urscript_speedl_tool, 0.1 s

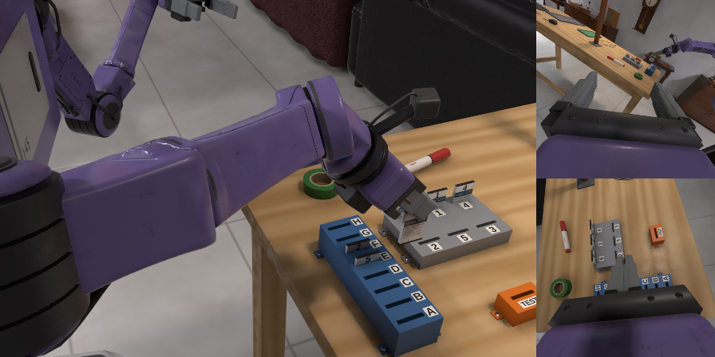R 185 410 519, 67 69 27, 37 1 -93, 3. L -108 381 1118, 74 7 -67, -65 -22 -73, 94. Camera 547, 0 58 81, 100 -1 0

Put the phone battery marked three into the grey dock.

speedl(in_tool([0.152, -0.043, 0.166, 0.01, 0.11, 0.03]), a=5) # right
rq_move(254) # right
speedl(in_tool([0.000, 0.000, 0.000, 0.00, 0.00, 0.00]), a=5) # left
rq_move(0) # left
